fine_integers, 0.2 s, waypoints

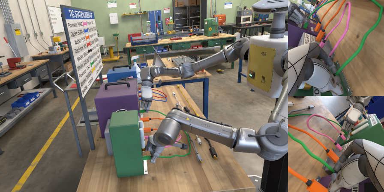R 731 -77 132, 25 0 -97, 0 100 0, 0, tips 18 39 122, 20 59 122, 7 48 68, -11 46 60. L 734 267 58, 40 0 -92, 0 100 1, 0, tips 18 -42 121, 20 -61 122, 7 -49 68, -11 -46 60. Base. Camera 750 1017 650, -1 -93 -36, -99 5 -9
73074,-7657,13181,56,28884,-30,0,1779,3919,12223,1958,5904,12239,689,4826,6771,-1078,4629,6025,73360,26744,5842,48,27279,65,0,1832,-4155,12063,1998,-6065,12154,687,-4874,6768,-1065,-4631,6012,0,0,0

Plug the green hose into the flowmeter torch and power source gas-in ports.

73720,-7668,13359,59,28827,12,0,1679,3719,12023,1858,6404,12139,689,4626,7571,-1078,4529,6725,74059,26794,5895,26,27270,52,0,1732,-3655,12063,1898,-6465,12154,687,-4874,7468,-1065,-4331,6712,0,0,0
